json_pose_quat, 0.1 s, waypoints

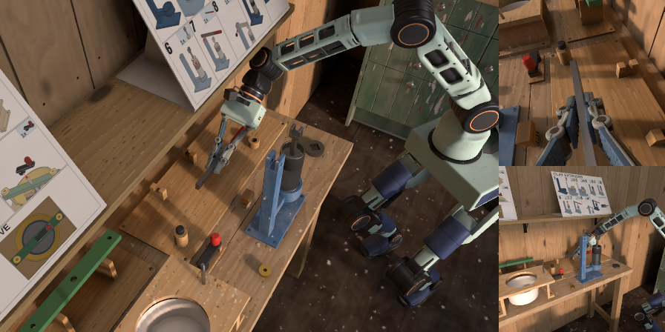R 686 -200 86, 70 37 -61, 51 -85 7, 9. Base. Camera 1025 488 999, -35 -54 -77, -87 49 5
{"arm": {"position": [0.686, -0.200, 0.086], "rotation": [0.087, -0.859, -0.255, -0.435], "gripper": 0.009}, "base": [0.000, 0.000, 0.000]}

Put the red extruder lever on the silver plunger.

{"arm": {"position": [0.635, -0.147, 0.156], "rotation": [0.080, -0.855, -0.263, -0.440], "gripper": 0.000}, "base": [0.000, 0.001, 0.000]}
